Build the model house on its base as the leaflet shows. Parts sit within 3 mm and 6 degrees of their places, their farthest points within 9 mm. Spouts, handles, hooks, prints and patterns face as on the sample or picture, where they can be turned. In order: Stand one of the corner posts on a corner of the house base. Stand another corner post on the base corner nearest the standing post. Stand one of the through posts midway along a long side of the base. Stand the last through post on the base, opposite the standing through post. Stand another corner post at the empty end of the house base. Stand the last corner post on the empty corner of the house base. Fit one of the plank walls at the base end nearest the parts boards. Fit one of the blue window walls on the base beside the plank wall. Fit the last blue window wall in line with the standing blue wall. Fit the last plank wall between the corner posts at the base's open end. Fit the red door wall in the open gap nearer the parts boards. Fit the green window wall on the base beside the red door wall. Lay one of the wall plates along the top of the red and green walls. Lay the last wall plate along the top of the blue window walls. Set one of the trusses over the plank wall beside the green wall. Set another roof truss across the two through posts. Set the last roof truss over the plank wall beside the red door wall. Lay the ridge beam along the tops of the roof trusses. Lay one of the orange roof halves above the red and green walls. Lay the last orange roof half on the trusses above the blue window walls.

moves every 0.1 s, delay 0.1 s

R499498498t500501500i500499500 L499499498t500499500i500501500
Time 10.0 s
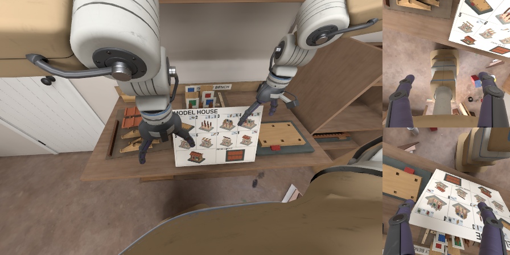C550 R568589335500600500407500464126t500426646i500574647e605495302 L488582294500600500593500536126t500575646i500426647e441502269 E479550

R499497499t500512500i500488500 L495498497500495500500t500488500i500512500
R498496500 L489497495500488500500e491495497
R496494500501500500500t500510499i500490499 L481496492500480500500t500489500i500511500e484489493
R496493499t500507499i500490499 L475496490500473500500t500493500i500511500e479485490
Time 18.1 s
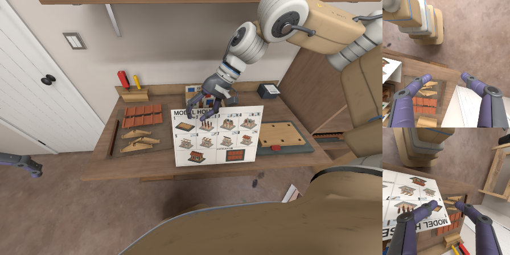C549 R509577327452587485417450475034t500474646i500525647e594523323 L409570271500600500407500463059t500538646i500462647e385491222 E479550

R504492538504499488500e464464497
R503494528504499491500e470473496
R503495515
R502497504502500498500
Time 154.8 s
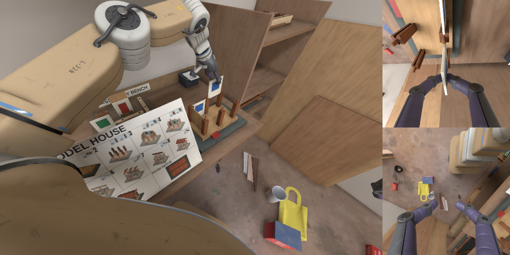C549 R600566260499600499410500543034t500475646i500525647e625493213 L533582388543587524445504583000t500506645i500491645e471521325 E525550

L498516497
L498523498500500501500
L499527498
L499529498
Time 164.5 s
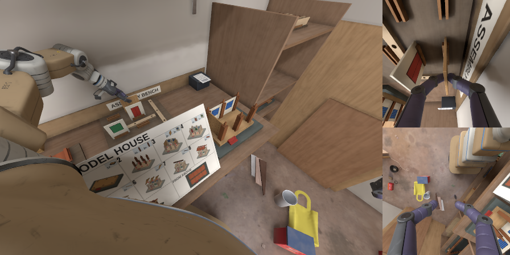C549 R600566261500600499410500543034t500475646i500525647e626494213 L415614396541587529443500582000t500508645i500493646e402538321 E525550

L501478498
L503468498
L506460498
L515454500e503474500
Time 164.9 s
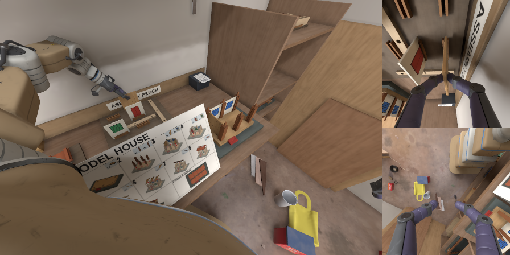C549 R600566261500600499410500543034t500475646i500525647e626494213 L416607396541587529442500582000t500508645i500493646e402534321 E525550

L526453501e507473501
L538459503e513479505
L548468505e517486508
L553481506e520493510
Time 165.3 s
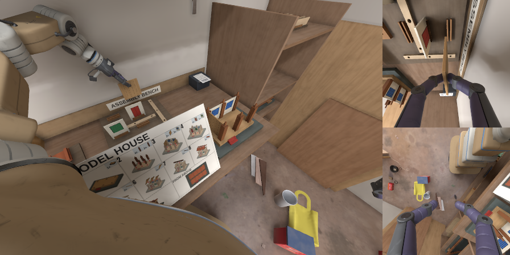C549 R600566261500600499410500543034t500475646i500525647e626494213 L425589397541586529442500582000t500508645i500493646e404524321 E525550

L555489505
L557494501
L557496495
L556498487
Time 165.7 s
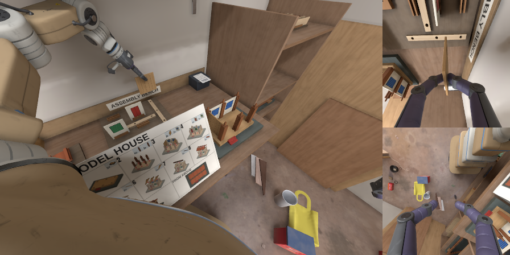C550 R600566261500600499410500543034t500475646i500525647e626494213 L448583400541587528442500582000t500508645i500493646e412521324 E525550

L555499481
L552500475
L550501471
L547502468
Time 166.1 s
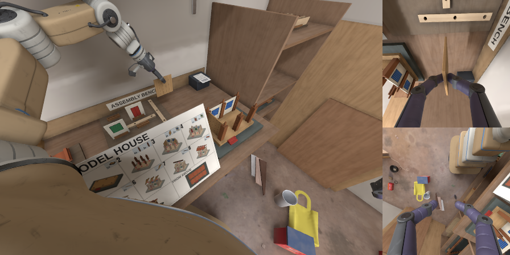C549 R600566260500600499410500543034t500475646i500525647e626494213 L472584393540587529442500582000t500508645i500493646e414522326 E525550

L545502465e511499504
L543502463
L538503464
L531503469
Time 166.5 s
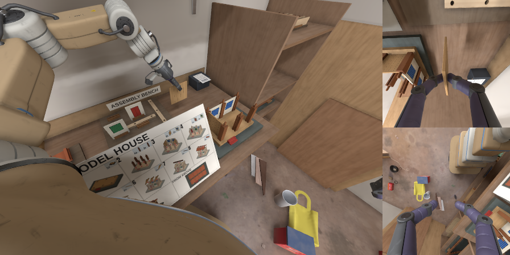C549 R600566261500600499410500543034t500475646i500525647e625494213 L491585379541587529442500582000t500508645i500493646e418522327 E525550

L521501478
L510500487
L503499495
hold
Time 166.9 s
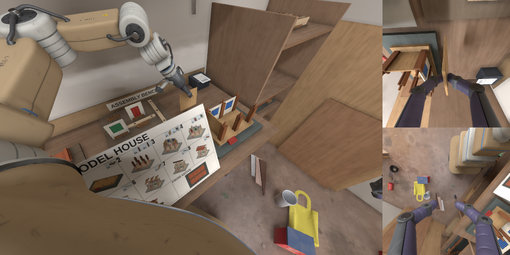C549 R600566261499600499410500543034t500475646i500525647e625494213 L501587370541587529442500582000t500508645i500493646e422523329 E525550

hold
hold
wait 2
L498499499
hold
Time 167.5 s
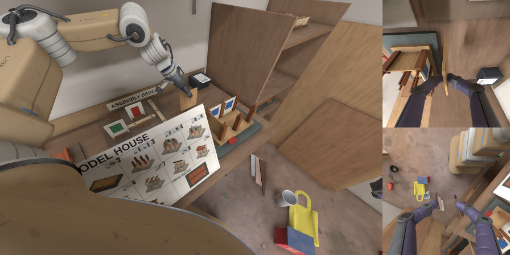C549 R600566261499600499410500543034t500475646i500525647e625494213 L501587370541587529443500582000t500508645i500493646e422523329 E525550

hold
hold
B501499501
B506495502
B513490505
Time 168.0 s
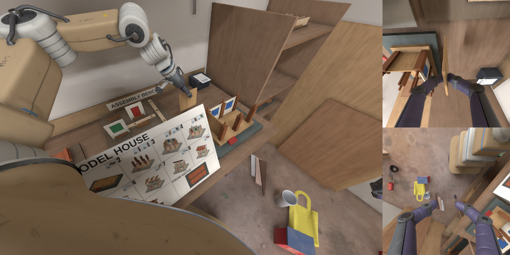C549 R600566261500600499410500543034t500475646i500525647e626494213 L500587370541587529443500582000t500508645i500493646e422523329 E525550

B519484508
B525479510
B531475512
B536471514
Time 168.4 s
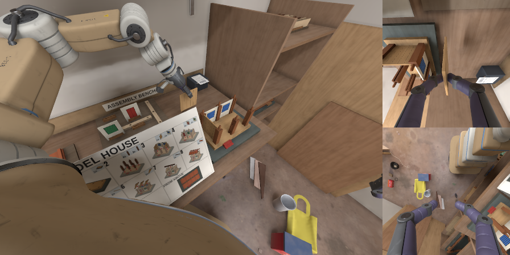C549 R600566261500600499410500543034t500475646i500525647e624494212 L501587370541587528443500582000t500508645i500493646e422523329 E525550

B539468516
L500498499 B542466517
B545464518
B546463518
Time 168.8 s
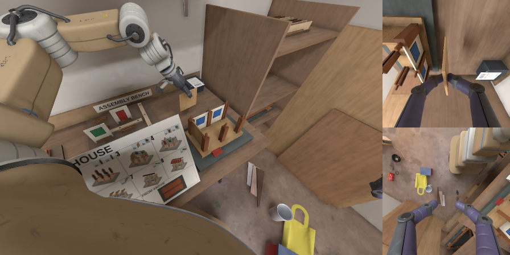C549 R600566261500600499410500543034t500475646i500525647e623494211 L500587370541587529443500582000t500508645i500493646e420523328 E525550

B545463518
B544464518
B541467516
B538469515
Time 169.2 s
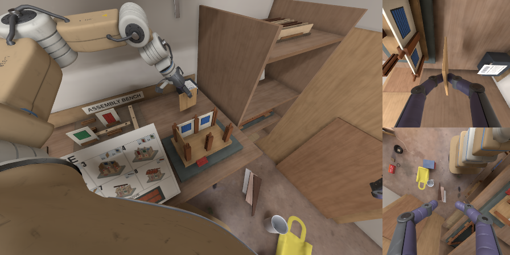C549 R600566260499600499410500543034t500475646i500525647e622494211 L500587370541587529442500582000t500508645i500493646e420523328 E525550

B532474513
B528477511
B522482509
B516487506
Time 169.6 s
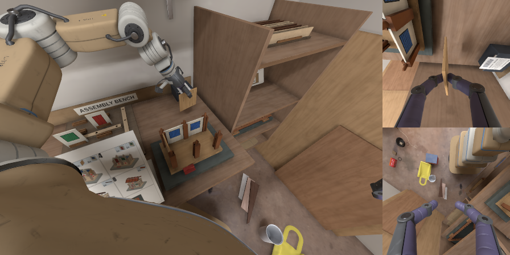C550 R600566260499600499410500543034t500475646i500525647e623494211 L500587370541587529443500582000t500508645i500493646e420523328 E525550

B510492504
hold
hold
hold
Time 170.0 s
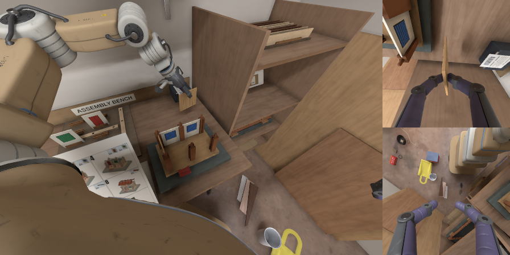C550 R600566260499600499410500543034t500475646i500525647e625494212 L500586370541587529443500582000t500508645i500493646e421523328 E525550

hold
hold
hold
hold
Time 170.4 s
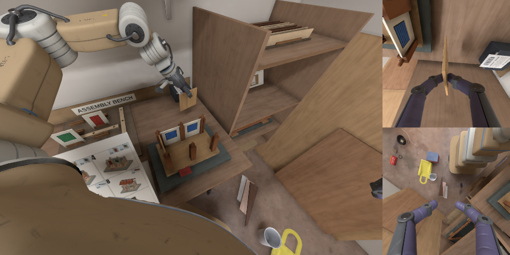C549 R600566261499600499410500543034t500475646i500525647e625494213 L500587370541587529443500582000t500508645i500493646e422523329 E525550

hold
L506496494500508500500
L513493490500516500500
L519490486500524500500
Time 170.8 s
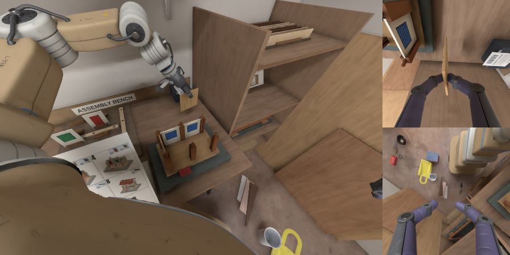C549 R600566261500600499410500543034t500475646i500525647e626494213 L502586369543587525449500586000t500508645i500493646e423523329 E525550

L524487483499530500500
L526485482499533500500
L526483481499534500500
L524481481499534500500
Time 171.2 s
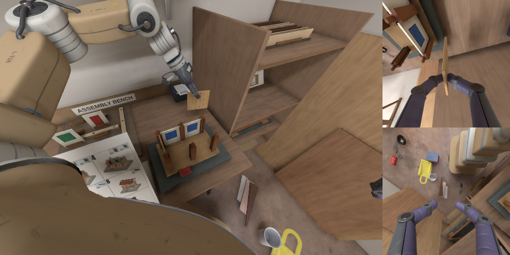C549 R600566261500600499410500543034t500475646i500525647e625494213 L512581361549587504490501600000t500508645i500493646e430520330 E525550

L523480480499534500500
L520479478500533500500
L517478476500534500500
L511477473500534500500e552475480
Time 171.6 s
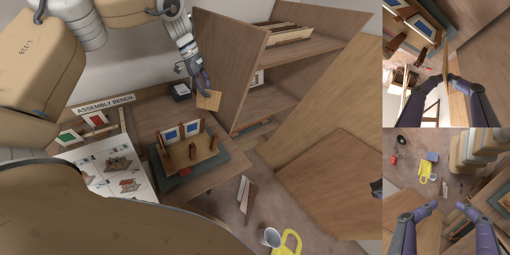C549 R600566260500600499410500543034t500475646i500525647e625494213 L522573352545587479539502592000t500508645i500493646e447513328 E525550

L505478471500534500500e545477477
L498483471500532501500e534482479
L494489472499530501500
L493502477499527501500
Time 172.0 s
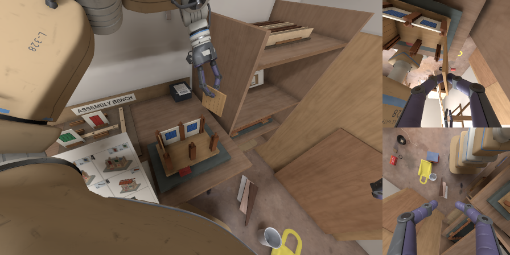C549 R600566260499600499410500543034t500475646i500525647e625494213 L523565341529588462577503564000t500508645i500493646e464503320 E525550

L495514484499523500500
L497521492499514500500
L497521496
L498513498
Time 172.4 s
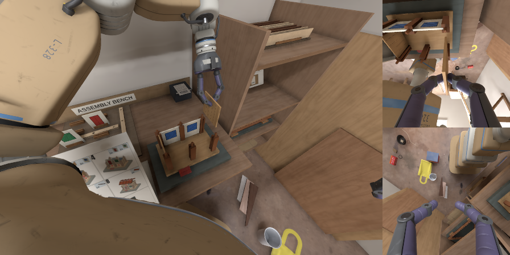C549 R600566261499600499410500543034t500475646i500525647e625494213 L522571336516587454591504540000t500508645i500493646e470503317 E525550

hold
hold
L498498498
hold
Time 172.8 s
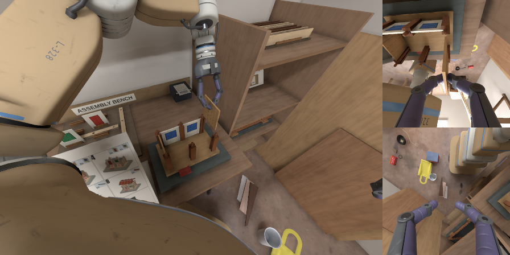C549 R600566260499600499410500543034t500475646i500525647e625494213 L522574335517587454591504541000t500508645i500493646e470504318 E525550

hold
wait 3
L497499499
hold
hold
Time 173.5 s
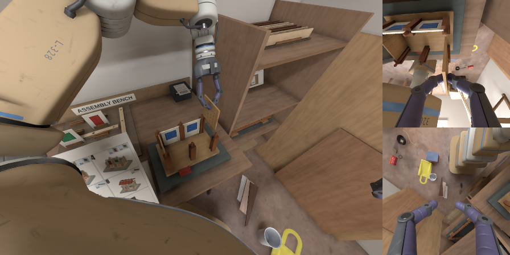C549 R600566260499600499410500543034t500475646i500525647e625494213 L521574336517587454591504541000t500508645i500493646e469504318 E525550

hold
L499505498500501500500
L500511498
L500513498
L499513499
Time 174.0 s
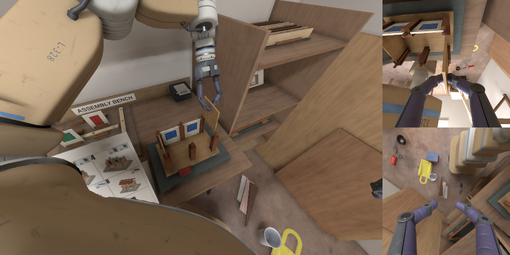C549 R600566260499600499410500543034t500475646i500525647e625494213 L522576335516587454592504540000t500508645i500493646e470505319 E525550

L498512499
L498511499
L498506499
hold
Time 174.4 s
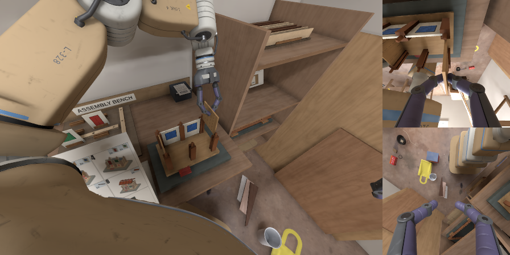C549 R600566260499600499410500543034t500475646i500525647e625494213 L522582335516587454592504540000t500508645i500493646e469508321 E525550

Lt500475485i500538472
hold
L498501498
L498509498
L498518499
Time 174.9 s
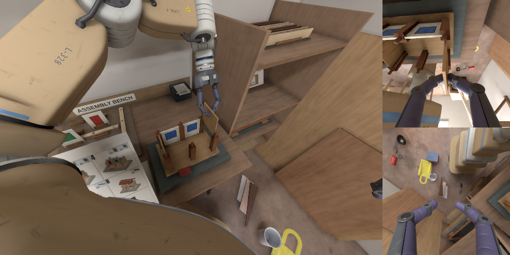C549 R600566260499600499410500543034t500475646i500525647e625494213 L522583335516587454592504540000t500508645i500493646e469509321 E525550

L498525499
L498527499
L498528498
L498528498
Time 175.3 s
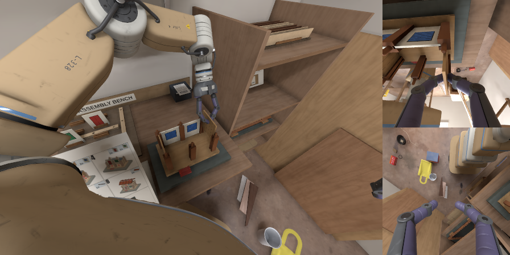C549 R600566260499600499410500543034t500475646i500525647e625494213 L522594335516587454592504540000t500508645i500493646e469514323 E525550

L499524498
L499520499
L499514499
L498509499
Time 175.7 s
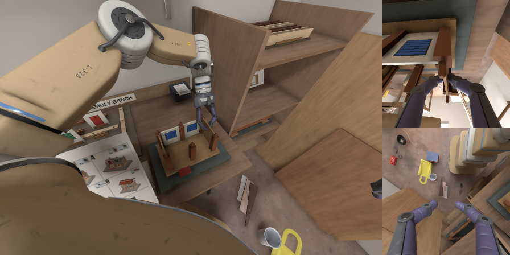C549 R600566260499600499410500543034t500475646i500525647e625494213 L522604335516587454592504540000t500508645i500493646e469521325 E525550

hold
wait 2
Lt500481490i500531481
L498499499t500493497i500511495
Lt500501500i500499500
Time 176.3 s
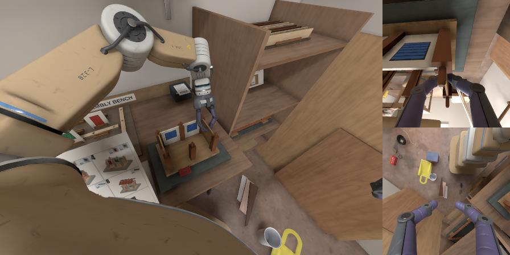C549 R600566261499600499410500543034t500475646i500525647e625494213 L522605335516587454592504540000t500508645i500493646e470523326 E525550

L498497499t500503500i500497500
L499490498t500505500i500496500
L499481498t500511500i500489500
L498475499t500509500i500490500
L496473502500499500500t500505500i500493500
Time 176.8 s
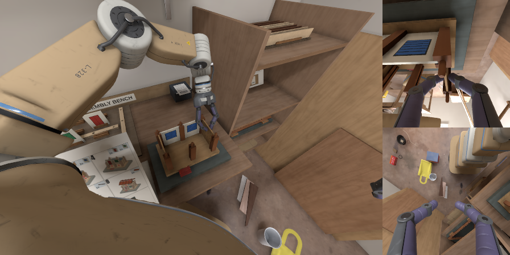C549 R600566260499600499410500543034t500475646i500525647e625494213 L522602335516587454592504540010t500515646i500487647e469520325 E525550

L490471511501490500500i500498500
L483470522503479501500
L475477532504473502500
L471487537504471503500
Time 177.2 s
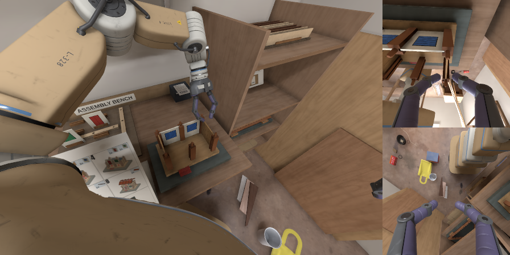C549 R600566260499600499410500543034t500475646i500525647e625494213 L518590340522588459584503554022t500520646i500481647e462513325 E525550

L470499537504471503500
L471507534504473503500
L477511526503479503500
L484509518502485503500
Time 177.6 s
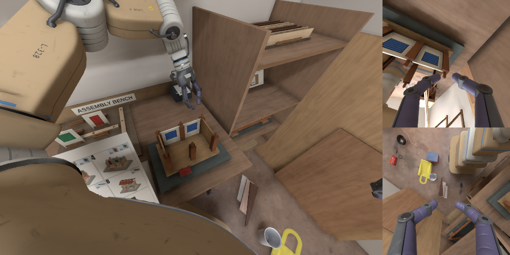C549 R600566260499600499410500543034t500475646i500525647e625494213 L507589356533591475556502583022t500520646i500481647e448513328 E525550

L491504508501492502500
hold
hold
L500499498
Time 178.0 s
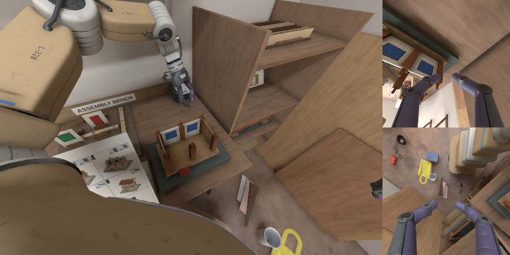C549 R600566260499600499410500543034t500475646i500525647e625494213 L503592362533593481543503590022t500520646i500481647e445515329 E525550

hold
hold
L500499499
L501499498
hold
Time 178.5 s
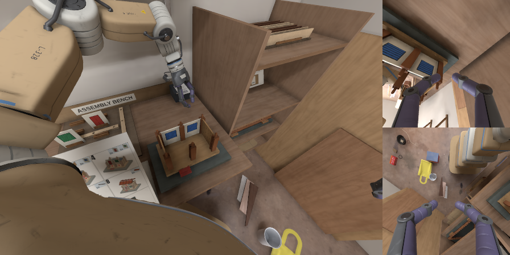C549 R600566260499600499410500543034t500475646i500525647e625494213 L503592362533593482543503590022t500520646i500481647e445515329 E525550

hold
hold
hold
B497504502
B490512505
